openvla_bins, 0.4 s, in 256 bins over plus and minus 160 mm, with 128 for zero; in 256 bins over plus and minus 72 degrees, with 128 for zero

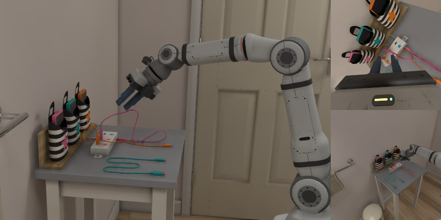R -138 -21 1484, -71 66 24, 60 40 69, 28. Base. Camera 1409, 3 -96 -28

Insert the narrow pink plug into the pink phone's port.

128 125 139 108 148 130 50 128 128 128
